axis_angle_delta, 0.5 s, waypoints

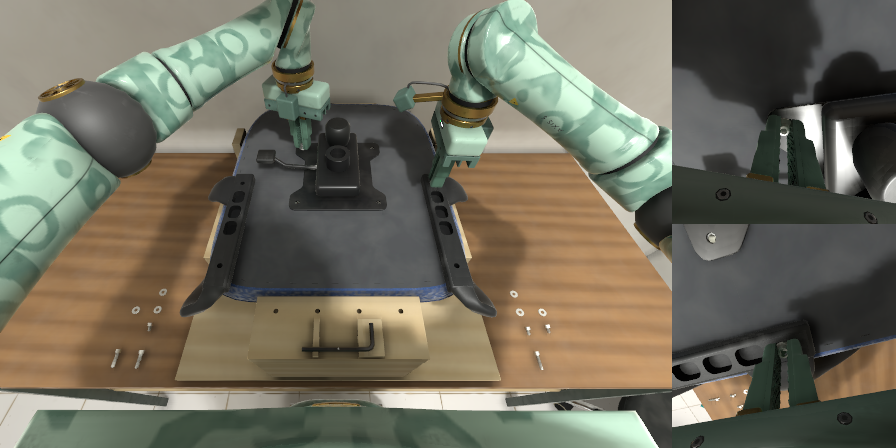R 486 -178 1035, 0 0 -100, 100 -5 0, 8. L 605 70 1018, -1 -1 -100, -36 -93 1, 8. Base. Head 0 54. Camera 132 0 1386, 58 0 -81, 0 -100 0

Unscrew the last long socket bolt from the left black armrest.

right position: -0.1 0.0 -0.2; rotation: -0.01 0.01 -1.00 29.9; gripper: 2.3
left position: 0.0 0.1 -0.1; rotation: 0.00 -0.01 -1.00 29.4; gripper: 2.3
base: 0.0 -0.1 0.0
head: -0.2 0.0
